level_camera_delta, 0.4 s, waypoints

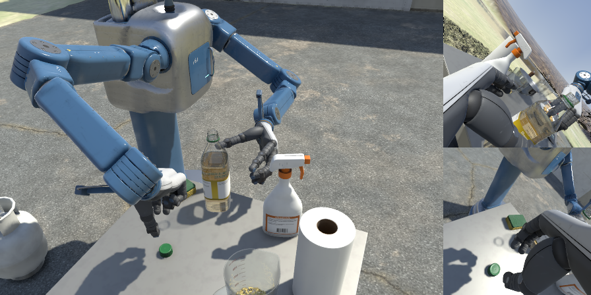R -195 642 610, 0 100 0, 7 0 100, 52, tips 21 29 177, 34 103 178, 9 103 178, -14 57 94, -30 55 85. L 14 627 837, -79 5 -61, -61 -1 79, 136, tips 21 16 175, 30 -146 178, 5 -149 178, -18 -150 173, -40 -147 146. Camera 781, -3 58 82, 100 5 0

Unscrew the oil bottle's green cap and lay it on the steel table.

R500500500500500500499t500500500i500500500m499500501r500500500l500500500 L510500508500501500499t500500500i500497500m500500500r500500500l500500500
